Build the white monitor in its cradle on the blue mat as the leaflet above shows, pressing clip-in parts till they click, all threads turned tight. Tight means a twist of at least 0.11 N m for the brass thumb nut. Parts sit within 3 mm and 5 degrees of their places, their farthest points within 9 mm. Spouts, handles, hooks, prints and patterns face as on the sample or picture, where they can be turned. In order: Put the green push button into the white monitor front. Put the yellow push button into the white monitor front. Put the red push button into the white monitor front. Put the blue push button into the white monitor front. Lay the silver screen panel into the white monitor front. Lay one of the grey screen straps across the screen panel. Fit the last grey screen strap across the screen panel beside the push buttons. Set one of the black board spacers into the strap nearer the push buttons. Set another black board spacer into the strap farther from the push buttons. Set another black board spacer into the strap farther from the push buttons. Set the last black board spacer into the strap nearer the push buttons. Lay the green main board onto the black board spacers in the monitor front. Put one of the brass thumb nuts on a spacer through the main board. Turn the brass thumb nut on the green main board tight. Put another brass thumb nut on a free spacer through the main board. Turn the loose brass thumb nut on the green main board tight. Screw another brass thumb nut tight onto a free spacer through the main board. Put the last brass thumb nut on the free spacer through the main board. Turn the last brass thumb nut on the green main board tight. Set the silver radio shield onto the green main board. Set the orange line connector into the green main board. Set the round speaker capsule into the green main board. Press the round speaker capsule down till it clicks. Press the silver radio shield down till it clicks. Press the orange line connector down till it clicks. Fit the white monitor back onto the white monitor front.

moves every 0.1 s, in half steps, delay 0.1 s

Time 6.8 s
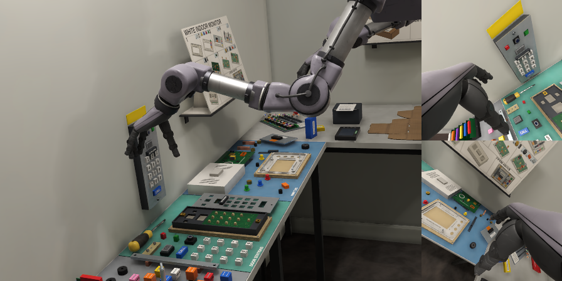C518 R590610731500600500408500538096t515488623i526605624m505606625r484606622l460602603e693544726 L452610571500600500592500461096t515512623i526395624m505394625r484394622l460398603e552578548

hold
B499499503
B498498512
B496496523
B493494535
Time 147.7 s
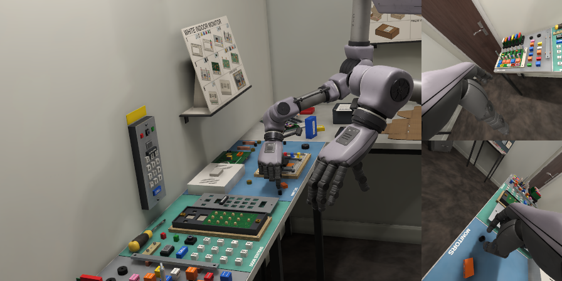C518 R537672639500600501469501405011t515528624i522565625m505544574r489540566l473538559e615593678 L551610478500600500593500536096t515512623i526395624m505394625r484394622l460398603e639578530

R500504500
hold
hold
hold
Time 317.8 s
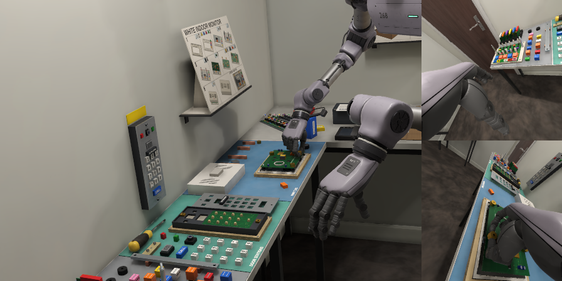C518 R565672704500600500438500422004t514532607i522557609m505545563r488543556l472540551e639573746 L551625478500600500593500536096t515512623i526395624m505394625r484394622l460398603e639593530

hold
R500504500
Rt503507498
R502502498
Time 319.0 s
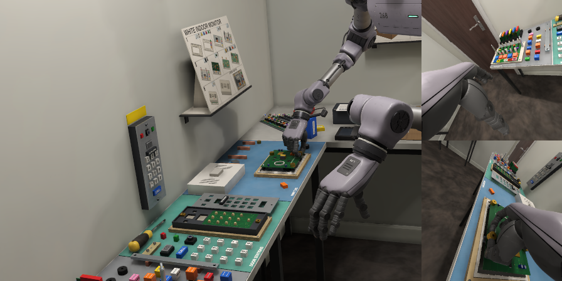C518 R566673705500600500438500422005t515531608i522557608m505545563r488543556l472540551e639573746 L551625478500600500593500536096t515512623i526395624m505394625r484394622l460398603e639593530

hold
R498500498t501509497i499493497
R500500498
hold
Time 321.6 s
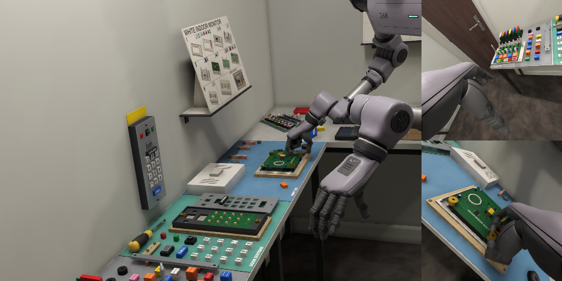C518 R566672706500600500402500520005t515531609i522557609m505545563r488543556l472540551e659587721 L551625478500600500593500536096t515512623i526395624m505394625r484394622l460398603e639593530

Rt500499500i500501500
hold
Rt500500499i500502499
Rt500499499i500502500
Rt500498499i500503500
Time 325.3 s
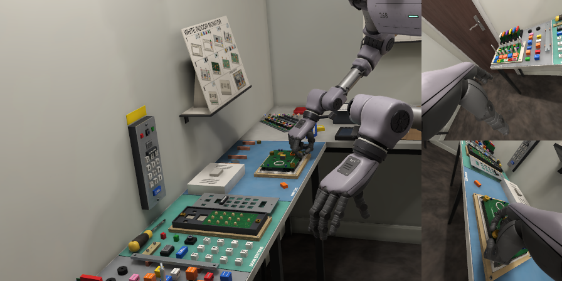C518 R570672706500600500413500450008t516530608i522563609m505543574r489540565l473538559e652576738 L551625478500600500593500536096t515512623i526395624m505394625r484394622l460398603e639593530

R473500525
R470498538t499499500
R457496525i500504502
R442496507i501506503
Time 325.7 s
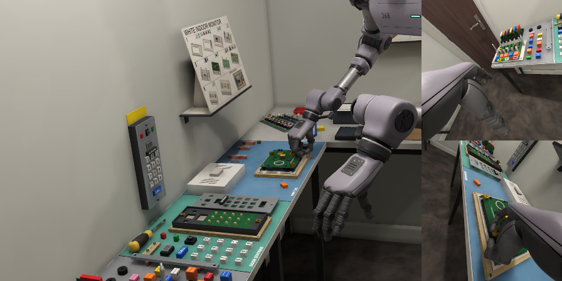C518 R569673705500600499414500450005t515530608i522557606m505543574r489540566l473538559e650576739 L553624476501600499593500536096t515512623i526395624m505394625r484394622l460398603e639593530

R454494503i501509505
R478494505i501514508
R506496483t495504499i500504503
R511498475t495505498i500503502
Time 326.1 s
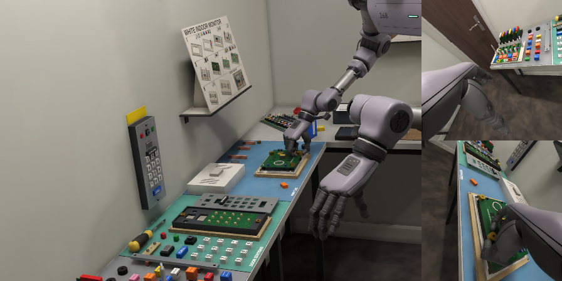C518 R566673704499600500413500450012t518527610i522564610m505543574r489540566l473538559e650580736 L551625478500600500593500536096t515512623i526395624m505394625r484394622l460398603e639593531

R524498495t496505497i500502502
R533500522i500499499
R514500533t499501499i500497498
R485500524t501499500
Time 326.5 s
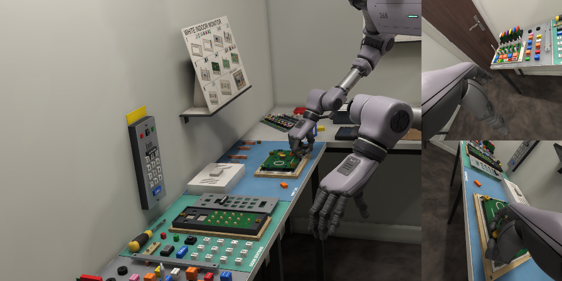C518 R570673706500600500413500450008t514531608i523566611m505543574r489540566l473538559e652576738 L551625478500600500593500536096t515512623i526395624m505394625r484394622l460398603e639593531

R475500523i500497499
R480500533t501499501
R477500509i500496499
R469502478i500496498
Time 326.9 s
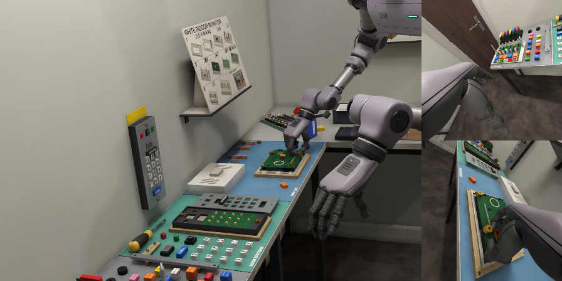C518 R565673710500600500414500450008t515530608i522562609m505543574r489540566l473538559e647576741 L551625478500600500593500536096t515512623i526395624m505394625r484394622l460398603e639593530

R484500468
R513500476i500501500
R525500477
R523502471
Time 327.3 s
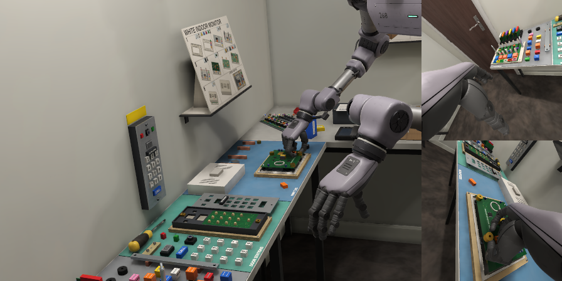C518 R565673704500600501413500450009t514528609i522562609m505543574r489540566l473538559e650579736 L551625478500600500593500536096t515512623i526395624m505394625r484394622l460398603e639593531

R525500491t503502499
R531500522
R514500533
R485500524t499500500
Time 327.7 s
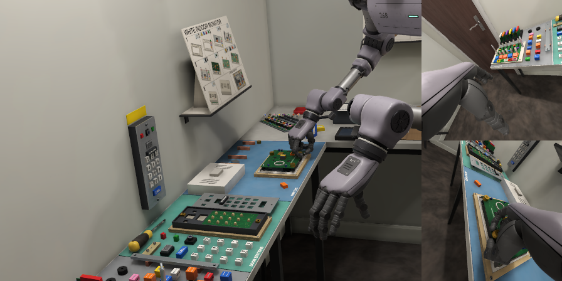C518 R570673706500600500413500450008t516530608i522564610m505543574r489540566l473538559e652576738 L551625478500600500593500536096t515512623i526395624m505394625r484394622l460398603e639593530

R475500523t499500500i500499500
R478500535
R477500511i500497499
R469500478i500497499
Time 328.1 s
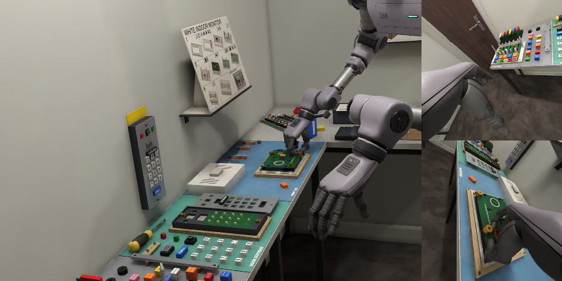C518 R565673710500600500414500450008t515530608i522563609m505543574r489540566l473538559e647576741 L551625478500600500593500536096t515512623i526395624m505394625r484394622l460398603e639593531

R484500468i500499500
R512500478i500500501
R521500491i500501500
Ri500501500
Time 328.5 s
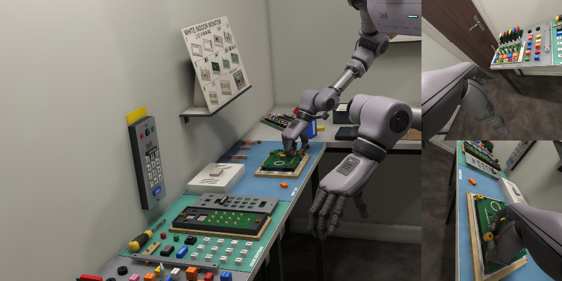C518 R565673705500600500413500450009t514529608i522562610m505543574r489540566l473538559e649579737 L551625478500600500593500536096t515512623i526395624m505394625r484394622l460398603e639593531

R500500496t502501500
hold
R500500496
R504500483t502503499
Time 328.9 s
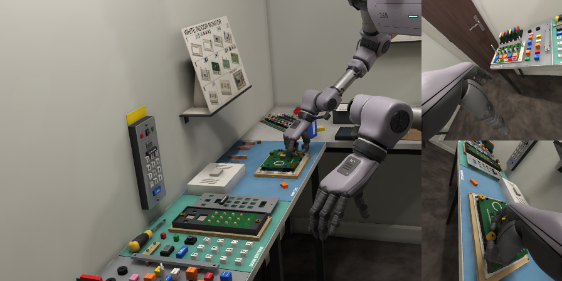C518 R565673705500600500413500450010t515528609i522563609m505543574r489540566l473538559e649579737 L551625478500600500593500536096t515512623i526395624m505394625r484394622l460398603e639593530

R509500475
R523502493
R533500522t501503499
R516500534t499500500
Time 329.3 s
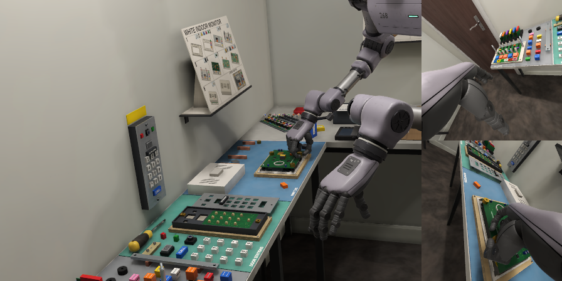C518 R570673704500600500413500450007t517531608i522563609m505543574r489540566l473538559e653577737 L551625477500600500593500536096t515512623i526395624m505394625r484394622l460398603e639593530

R485500524
R473500523
R476500535
R475502511t500499500i500497499
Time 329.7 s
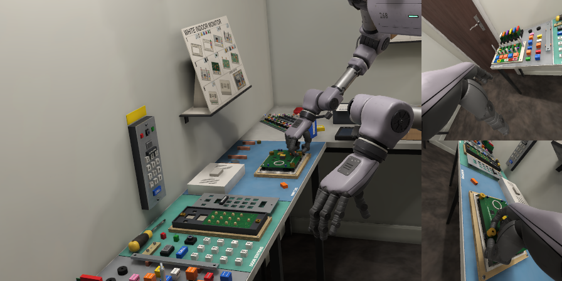C518 R566673709500600500414500450009t516531608i523565610m505543574r489540566l473538559e648576741 L551625478500600500593500536096t515512623i526395624m505394625r484394622l460398603e639593530

R471502477i500497499
R486500469i500499500
R514498478i500500501
R525500477i500501500
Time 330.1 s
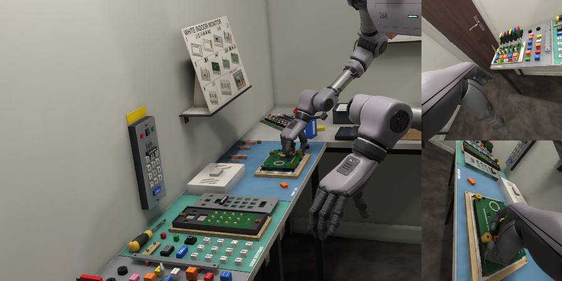C518 R564673706500600500414500450009t514528609i522562609m505543574r489540566l473538559e649579737 L551625478500600500593500536096t515512623i526395624m505394625r484394622l460398603e639593530

R521502471t502502500i500501500
R523500493
R531500522
R514500533
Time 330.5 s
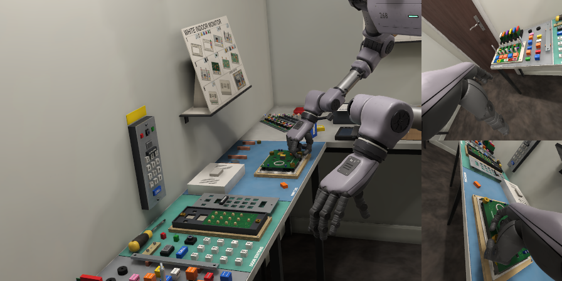C518 R569673704500600500413500450008t516530608i522563609m505543574r489540566l473538559e653578737 L551625478500600500593500536096t515512623i526395624m505394625r484394622l460398603e639593530

R487500524
R475500523
R478500533i500498500
R475502511i500496499
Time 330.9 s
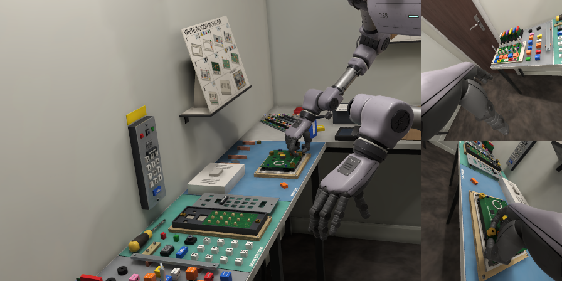C518 R566673709500600500414500450009t516530608i523565610m505543574r489540566l473538559e648576741 L551625478500600500593500536096t515512623i526395624m505394625r484394622l460398603e639593530

R469502478
R484500470i500499500
R514498478t500499500i500501500
R525500475
